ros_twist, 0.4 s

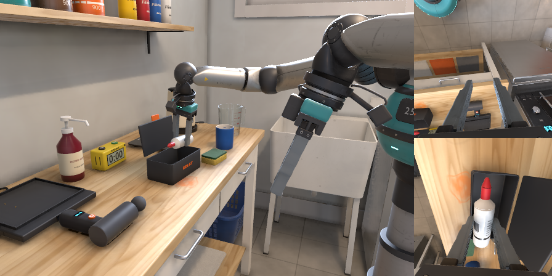R 360 -562 1029, 0 -23 -97, 61 -77 18, 34. L 383 5 1130, 30 -15 -94, 67 74 9, 40. Camera 667 371 1341, -38 -88 -30, -92 39 1

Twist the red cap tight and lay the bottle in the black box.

right_twist: {linear: {x: -0.002, y: -0.071, z: -0.025}, angular: {x: -0.14, y: 0.17, z: -0.01}}
right_gripper: {position: 0.031}
left_twist: {linear: {x: 0.000, y: 0.000, z: 0.000}, angular: {x: 0.00, y: 0.00, z: 0.00}}
left_gripper: {position: 0.040}
